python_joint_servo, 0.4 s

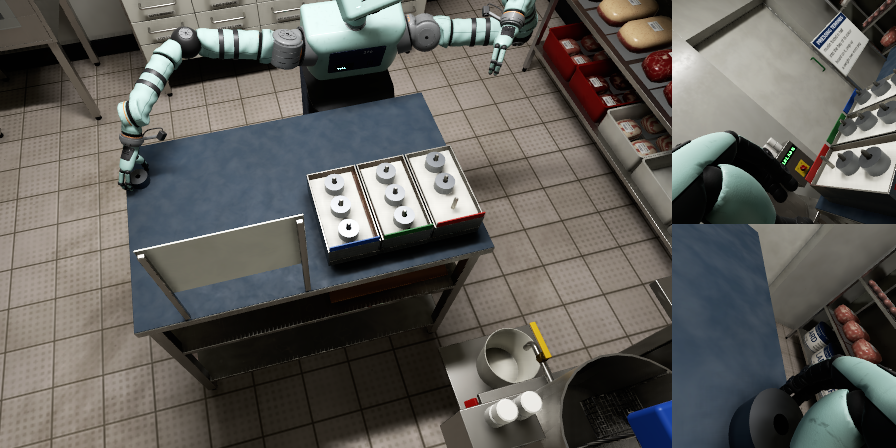R joints 118 120 -112 71 115 -55 26, 454 -737 870, 0 0 -100, 79 -61 0, 67, tips 13 0 104, 18 79 106, 3 79 106. L joints 44 90 35 115 130 -95 44, 471 310 1117, 38 -21 -90, -78 45 -44, 24, tips 12 -21 105, 18 -57 105, 4 -57 105. Torso joints 93. Base. Camera 1411 -333 2075, -49 10 -87, 20 98 0
right.servo_j([2.054, 2.096, -1.957, 1.234, 2.012, -0.958, 0.458])
right.gripper.move(0.067)
right.move_thumb(0.013, 0.000, 0.104)
right.move_index(0.018, 0.079, 0.106)
right.move_middle(0.003, 0.079, 0.106)
left.servo_j([0.768, 1.570, 0.610, 2.009, 2.276, -1.653, 0.759])
left.gripper.move(0.024)
left.move_thumb(0.012, -0.021, 0.105)
left.move_index(0.018, -0.057, 0.105)
left.move_middle(0.004, -0.057, 0.105)
torso.move(0.093)
base.move(0.000, 0.000, 0.000)

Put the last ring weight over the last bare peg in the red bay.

right.servo_j([2.054, 2.098, -1.951, 1.239, 2.007, -0.964, 0.466])
right.gripper.move(0.053)
right.move_thumb(0.013, 0.009, 0.104)
right.move_index(0.018, 0.071, 0.106)
right.move_middle(0.003, 0.071, 0.106)
left.move_thumb(0.013, -0.022, 0.105)
base.move(0.000, 0.000, -0.001)
